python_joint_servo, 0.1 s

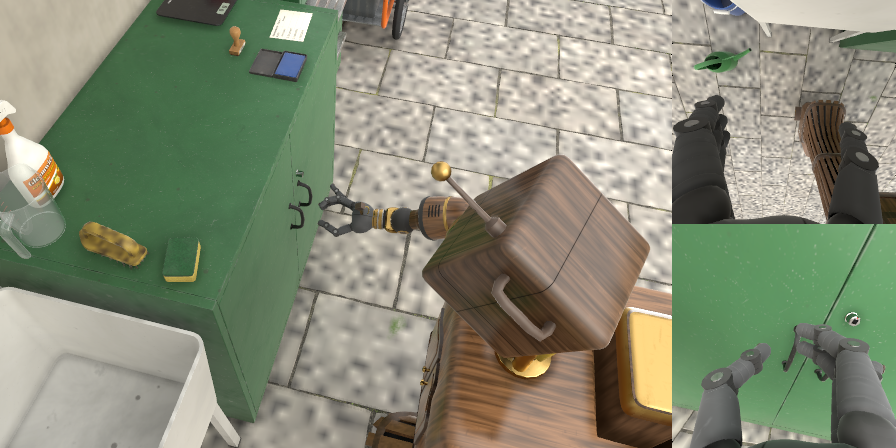R joints -29 49 83 30 28 90, 480 -547 643, 99 7 -14, 11 -94 32, 30, tips 0 -25 145, 23 23 146, 0 23 146, -23 100 131. L joints -10 141 121 133 -57 112, 435 370 971, 0 0 -100, 0 -100 0, 126, tips 0 76 145, 23 -74 147, 0 -74 147, -23 -74 147. Torso joints 590. Camera 256 346 1910, 12 -56 -82, -97 -24 2
right.servo_j([-0.513, 0.855, 1.445, 0.516, 0.484, 1.576])
right.gripper.move(0.030)
right.move_thumb(0.000, -0.025, 0.145)
right.move_index(0.023, 0.023, 0.146)
right.move_middle(0.000, 0.023, 0.146)
right.move_ring(-0.023, 0.100, 0.131)
left.servo_j([-0.176, 2.462, 2.103, 2.317, -1.000, 1.957])
left.gripper.move(0.126)
left.move_thumb(0.000, 0.076, 0.145)
left.move_index(0.023, -0.074, 0.147)
left.move_middle(0.000, -0.074, 0.147)
left.move_ring(-0.023, -0.074, 0.147)
torso.move(0.590)

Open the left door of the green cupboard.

right.servo_j([-0.469, 0.770, 1.442, 0.682, 0.423, 1.459])
right.move_index(0.023, 0.023, 0.147)
right.move_middle(0.000, 0.023, 0.147)
right.move_ring(-0.023, 0.103, 0.128)
